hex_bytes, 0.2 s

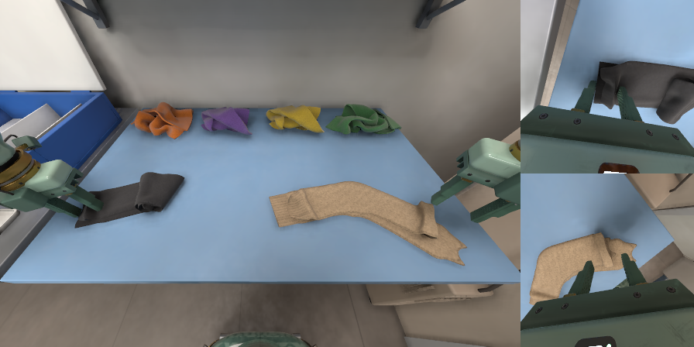R 363 281 158, 0 100 1, 82 1 -58, 50. L -394 348 191, 12 99 4, 96 -13 26, 40. Base. Head 0 50. Camera 1166, 0 77 64, 100 0 0

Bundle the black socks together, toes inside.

8008008008008008008AF7FF8178107E87F87FFAED800800800800800
